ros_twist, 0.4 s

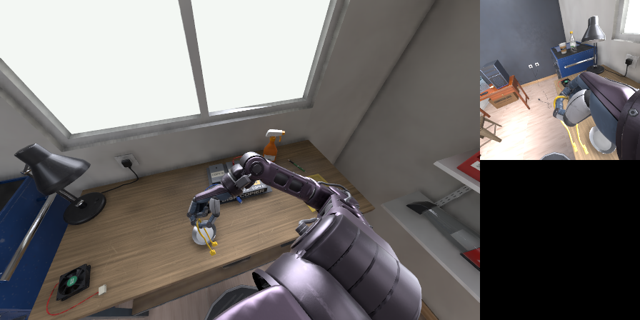R 292 -70 342, -49 65 -58, 80 61 1, 0, tips 14 36 91, 16 43 92, 6 38 53, -8 36 47, -18 35 43. Base. Head -39 46. Camera 113 -53 736, 54 -43 -72, -62 -78 0

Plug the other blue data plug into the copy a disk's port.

twist: {linear: {x: 0.001, y: 0.000, z: -0.090}, angular: {x: 0.00, y: 0.00, z: 0.00}}
gripper: {position: 0.000}
thumb: {thumb_x: 0.000, thumb_y: 0.000, thumb_z: 0.000}
index: {index_x: 0.000, index_y: 0.000, index_z: 0.000}
middle: {middle_x: 0.000, middle_y: 0.000, middle_z: 0.000}
ring: {ring_x: 0.000, ring_y: 0.000, ring_z: 0.000}
little: {little_x: 0.000, little_y: 0.000, little_z: 0.000}
cmd_vel: {linear: {x: 0.000, y: 0.000}, angular: {z: 0.000}}
head: {pan: 0.00, tilt: 0.00}
